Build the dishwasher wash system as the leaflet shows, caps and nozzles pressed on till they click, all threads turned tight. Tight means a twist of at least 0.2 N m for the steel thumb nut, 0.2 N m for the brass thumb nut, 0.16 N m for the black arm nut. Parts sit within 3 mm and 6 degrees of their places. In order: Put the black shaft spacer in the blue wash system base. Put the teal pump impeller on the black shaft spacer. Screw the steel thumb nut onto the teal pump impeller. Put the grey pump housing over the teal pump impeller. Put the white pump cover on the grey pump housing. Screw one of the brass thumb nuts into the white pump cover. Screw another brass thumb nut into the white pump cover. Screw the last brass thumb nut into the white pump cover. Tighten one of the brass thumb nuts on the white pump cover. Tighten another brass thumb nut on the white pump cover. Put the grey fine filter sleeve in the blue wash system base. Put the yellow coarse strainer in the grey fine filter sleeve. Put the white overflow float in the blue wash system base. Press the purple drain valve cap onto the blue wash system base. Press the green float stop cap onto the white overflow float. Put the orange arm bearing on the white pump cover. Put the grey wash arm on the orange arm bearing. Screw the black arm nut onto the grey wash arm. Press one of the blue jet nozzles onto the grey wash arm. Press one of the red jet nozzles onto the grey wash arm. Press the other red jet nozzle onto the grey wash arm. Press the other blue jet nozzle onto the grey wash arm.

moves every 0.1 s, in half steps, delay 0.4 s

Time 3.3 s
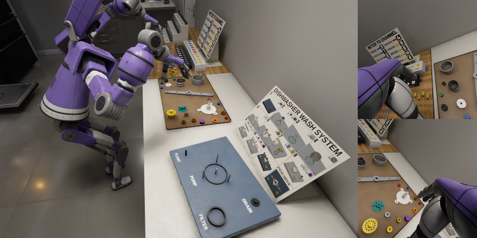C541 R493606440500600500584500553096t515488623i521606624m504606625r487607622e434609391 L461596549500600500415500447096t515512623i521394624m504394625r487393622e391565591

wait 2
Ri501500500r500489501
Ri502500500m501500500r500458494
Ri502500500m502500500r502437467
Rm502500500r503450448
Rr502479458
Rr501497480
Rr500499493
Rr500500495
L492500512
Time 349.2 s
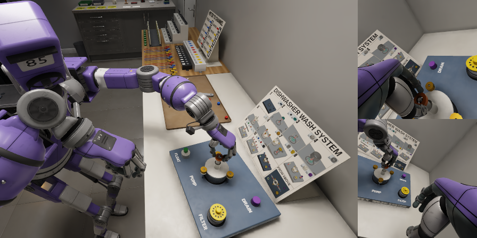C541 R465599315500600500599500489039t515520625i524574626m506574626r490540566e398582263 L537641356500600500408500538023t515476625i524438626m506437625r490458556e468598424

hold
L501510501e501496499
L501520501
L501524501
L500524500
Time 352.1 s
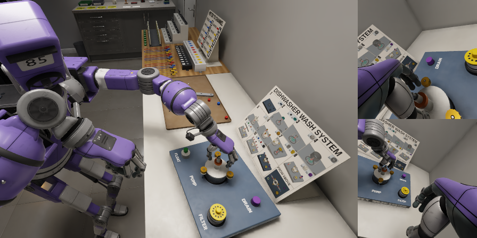C541 R465599315500600500599500489039t515520625i524574626m506574626r490540566e398582263 L537648356500600500408500538054t515488625i524419626m506418626r490460566e468600425

L490468580500476500500e499474574
L487500596501472501500e495488584
L486514606501468501500e492498584
L488514607500468500500e486500584
L486520608501468501500e482504580
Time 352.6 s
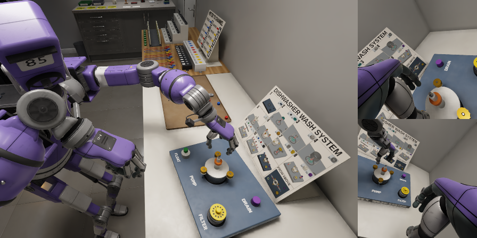C541 R465599315500600500599500489039t515520625i524574626m506574626r490540566e398583263 L536636366501600500404501528054t515488625i524419626m506418626r490460566e468594435

L486516606501468501500e480504571
L486516606501468501500e476504569
L486516606499468501500e473508570
L486518606499468501500e470508567
L486514606501470501500e471504557
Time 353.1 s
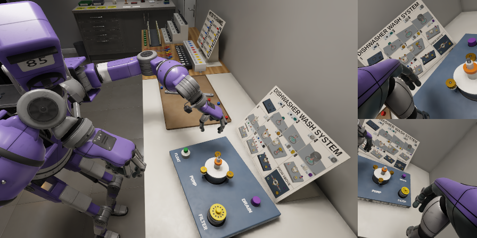C541 R465599315500600500599500489039t515520625i524574626m506574626r490540566e398582263 L532640395501600500400501498054t515488625i524419626m506418626r490460566e463594457

L488512607501470501500e469502553
L486520606501468501500
L487518604500468500500
L486516606500468500500
L486514606501468501500
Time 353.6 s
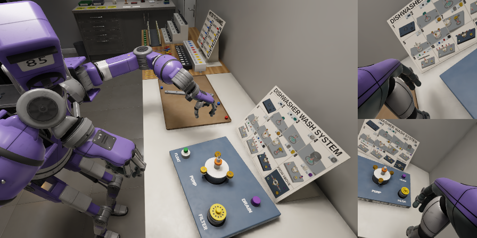C541 R465599315500600500599500489039t515520625i524574626m506574626r490540566e398582263 L529643421500600500404500472054t515488625i524419626m506418626r490460566e457595472

L486516608501468501500e467504537
L488516607500468500500e467502534
L486516608500468500500e465504533
L486514606500468500500
L485516604501468501500
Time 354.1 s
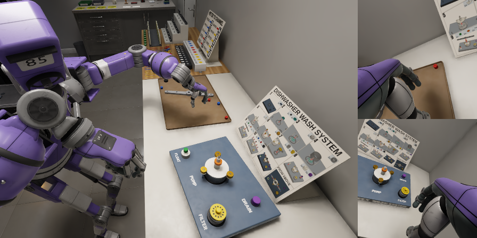C541 R465599315500600500599500489039t515520625i524574626m506574626r490540566e398583263 L525648453500600500418500442054t515488625i524419626m506418626r490460566e446598487

L486516606503468500500
L488516607501468499500
L486516608500468500500
L486516606500468500500e489500509
L487518601500470500500
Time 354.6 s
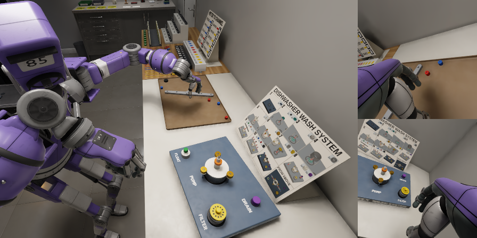C541 R465599315500600500599500489039t515520625i524574626m506574626r490540566e398583263 L521653482500600500439500421054t515488625i524419626m506418626r490460566e437601495

L487518598501470499500
L489524579503476500500
L493526556503484500500
L499516528500492500500
L499504510
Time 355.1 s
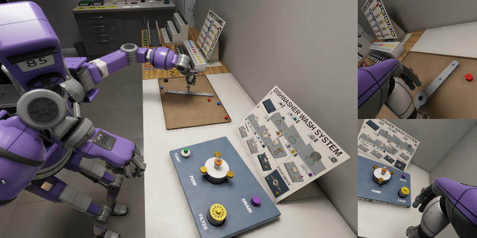C541 R465599315500600500599500489039t515520625i524574626m506574626r490540566e398583263 L518657510500600499465499406054t515488625i524419626m506418626r490460566e433602497

hold
hold
L500532497
L500562497
L500568500
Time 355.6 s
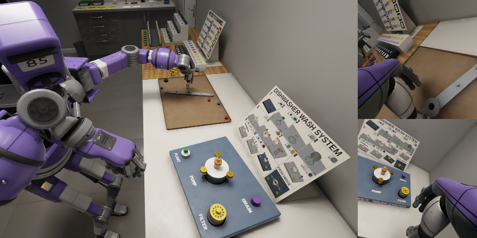C541 R465599315500600500599500489039t515520625i524574626m506574626r490540566e398583263 L517661518500600500472500404054t515488625i524419626m506418626r490460566e434603497

L500558500
L500540500501500499500e511508494
L500526500
L501512499
hold
